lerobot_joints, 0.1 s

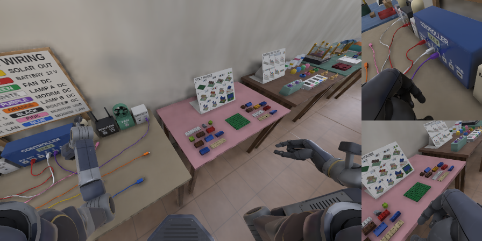R joints 51 20 19 124 52 -112 20, 359 -382 260, 45 56 -69, 78 -63 0, 9, tips 15 30 124, 15 64 126, 6 44 75, -10 40 66, -22 39 59. L joints 37 27 -9 82 -31 -87 87, 456 549 83, 32 13 -94, 40 -92 0, 13, tips 15 -27 124, 15 -66 125, 6 -44 74, -10 -40 66, -21 -39 60. Torso joints 610. Base. Head 0 46. Camera 112 0 673, 70 0 -72, 0 -100 0
{"right_j1.pos": 51.4, "right_j2.pos": 20.3, "right_j3.pos": 18.8, "right_j4.pos": 124.2, "right_j5.pos": 52.4, "right_j6.pos": -112.5, "right_j7.pos": 19.9, "right_grip.pos": 10, "right_thumb_x.pos": 15.2, "right_thumb_y.pos": 29.8, "right_thumb_z.pos": 124.2, "right_index_x.pos": 15.1, "right_index_y.pos": 64.0, "right_index_z.pos": 125.5, "right_middle_x.pos": 6.3, "right_middle_y.pos": 43.8, "right_middle_z.pos": 74.5, "right_ring_x.pos": -9.7, "right_ring_y.pos": 39.9, "right_ring_z.pos": 65.8, "right_little_x.pos": -21.7, "right_little_y.pos": 39.1, "right_little_z.pos": 59.2, "left_j1.pos": 36.9, "left_j2.pos": 27.4, "left_j3.pos": -8.9, "left_j4.pos": 82.2, "left_j5.pos": -30.9, "left_j6.pos": -86.8, "left_j7.pos": 87.4, "left_grip.pos": 13, "left_thumb_x.pos": 15.1, "left_thumb_y.pos": -27.3, "left_thumb_z.pos": 124.3, "left_index_x.pos": 15.2, "left_index_y.pos": -66.1, "left_index_z.pos": 125.0, "left_middle_x.pos": 5.8, "left_middle_y.pos": -43.7, "left_middle_z.pos": 74.3, "left_ring_x.pos": -9.8, "left_ring_y.pos": -40.4, "left_ring_z.pos": 66.2, "left_little_x.pos": -21.4, "left_little_y.pos": -38.6, "left_little_z.pos": 60.0, "t1.pos": 609.8, "forward.pos": 0.0, "left.pos": 0.0, "turn_left.pos": 0.0, "pan.pos": 0.0, "tilt.pos": 45.8}

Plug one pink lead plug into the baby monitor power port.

{"right_j1.pos": 51.4, "right_j2.pos": 20.4, "right_j3.pos": 18.8, "right_j4.pos": 124.2, "right_j5.pos": 52.5, "right_j6.pos": -112.5, "right_j7.pos": 19.9, "right_grip.pos": 9, "right_thumb_x.pos": 15.7, "right_thumb_y.pos": 29.6, "right_thumb_z.pos": 124.2, "right_index_x.pos": 14.9, "right_index_y.pos": 63.7, "right_index_z.pos": 125.4, "right_middle_x.pos": 6.2, "right_middle_y.pos": 43.9, "right_middle_z.pos": 74.6, "right_ring_x.pos": -9.7, "right_ring_y.pos": 39.8, "right_ring_z.pos": 65.8, "right_little_x.pos": -21.3, "right_little_y.pos": 38.9, "right_little_z.pos": 58.7, "left_j1.pos": 37.9, "left_j2.pos": 27.4, "left_j3.pos": -12.1, "left_j4.pos": 82.6, "left_j5.pos": -27.0, "left_j6.pos": -83.8, "left_j7.pos": 82.5, "left_grip.pos": 13, "left_thumb_x.pos": 14.7, "left_thumb_y.pos": -27.9, "left_thumb_z.pos": 123.9, "left_index_x.pos": 14.7, "left_index_y.pos": -65.1, "left_index_z.pos": 125.3, "left_middle_x.pos": 5.7, "left_middle_y.pos": -43.9, "left_middle_z.pos": 74.5, "left_ring_x.pos": -9.8, "left_ring_y.pos": -40.5, "left_ring_z.pos": 66.2, "left_little_x.pos": -21.0, "left_little_y.pos": -39.1, "left_little_z.pos": 59.6, "t1.pos": 609.6, "forward.pos": 0.0, "left.pos": 0.2, "turn_left.pos": 0.0, "pan.pos": 0.0, "tilt.pos": 45.8}
